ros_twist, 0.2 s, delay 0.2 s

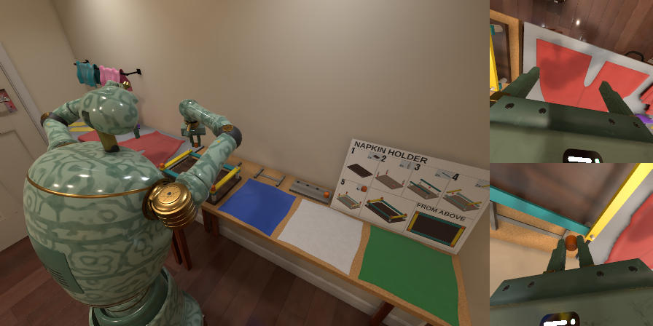R 577 62 133, 17 12 -98, -57 83 1, 21. L 432 356 190, 0 0 -100, 0 100 0, 110. Base. Camera -167 -610 687, 73 39 -57, 47 -88 0

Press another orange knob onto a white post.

right_twist: {linear: {x: 0.002, y: 0.083, z: -0.013}, angular: {x: -0.01, y: 0.01, z: 0.16}}
right_gripper: {position: 0.000}
left_twist: {linear: {x: 0.000, y: 0.000, z: 0.000}, angular: {x: 0.00, y: 0.00, z: 0.00}}
left_gripper: {position: 0.110}
cmd_vel: {linear: {x: 0.000, y: 0.000}, angular: {z: 0.00}}
